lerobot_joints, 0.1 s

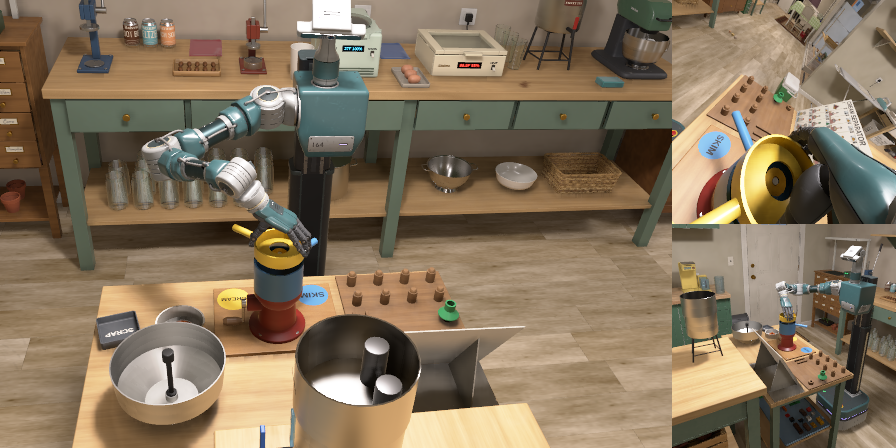R joints 70 58 -57 100 106 -79 -43, 507 -169 268, 1 0 -100, 14 99 0, 96, tips 16 -22 117, 21 113 120, 4 110 124, -12 106 121, -28 102 104. Torso joints 695. Base. Camera 1783 -324 1209, -81 18 -56, 17 98 8
{"j1.pos": 69.6, "j2.pos": 57.9, "j3.pos": -57.5, "j4.pos": 99.9, "j5.pos": 106.5, "j6.pos": -78.8, "j7.pos": -43.0, "grip.pos": 100, "thumb_x.pos": 16.1, "thumb_y.pos": -21.9, "thumb_z.pos": 117.1, "index_x.pos": 21.4, "index_y.pos": 112.7, "index_z.pos": 119.7, "middle_x.pos": 4.1, "middle_y.pos": 110.0, "middle_z.pos": 124.5, "ring_x.pos": -12.4, "ring_y.pos": 106.1, "ring_z.pos": 121.0, "little_x.pos": -28.1, "little_y.pos": 101.7, "little_z.pos": 103.8, "t1.pos": 694.9, "forward.pos": 0.0, "left.pos": 0.0, "turn_left.pos": 0.0}

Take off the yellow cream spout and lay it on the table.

{"j1.pos": 70.5, "j2.pos": 58.0, "j3.pos": -56.9, "j4.pos": 99.8, "j5.pos": 107.5, "j6.pos": -80.3, "j7.pos": -43.0, "grip.pos": 100, "thumb_x.pos": 12.8, "thumb_y.pos": -19.7, "thumb_z.pos": 117.4, "index_x.pos": 20.7, "index_y.pos": 103.2, "index_z.pos": 122.9, "middle_x.pos": 4.8, "middle_y.pos": 98.0, "middle_z.pos": 126.4, "ring_x.pos": -12.3, "ring_y.pos": 103.4, "ring_z.pos": 121.7, "little_x.pos": -28.5, "little_y.pos": 103.2, "little_z.pos": 102.8, "t1.pos": 695.0, "forward.pos": 0.0, "left.pos": 0.1, "turn_left.pos": 0.0}
